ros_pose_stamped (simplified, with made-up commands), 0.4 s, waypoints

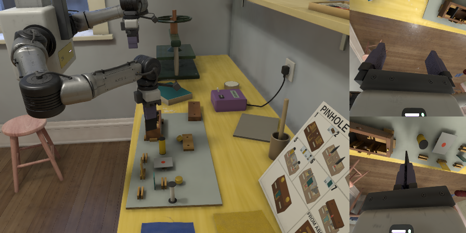R 461 -388 152, 0 0 -100, 38 -93 0, 3. L 394 -10 322, 0 0 -100, 0 -100 0, 94. Base. Camera 507 -1302 607, 4 89 -46, 100 -6 -3
right_pose: {position: {x: 0.4609, y: -0.3882, z: 0.1516}, orientation: {x: -0.981, y: -0.192, z: 0.000, w: 0.001}}
right_gripper: {position: 0.0030}
left_pose: {position: {x: 0.3943, y: -0.0097, z: 0.3215}, orientation: {x: -1.000, y: 0.000, z: 0.000, w: 0.000}}
left_gripper: {position: 0.0940}
base: {forward: 0.0000, left: 0.0000, turn_left: 0.000}

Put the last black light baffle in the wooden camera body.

right_pose: {position: {x: 0.4655, y: -0.2974, z: 0.1386}, orientation: {x: -1.000, y: 0.010, z: 0.000, w: -0.002}}
right_gripper: {position: 0.0000}
left_pose: {position: {x: 0.3945, y: -0.0095, z: 0.3216}, orientation: {x: -1.000, y: 0.000, z: 0.000, w: 0.000}}
base: {forward: 0.0001, left: 0.0000, turn_left: 0.000}
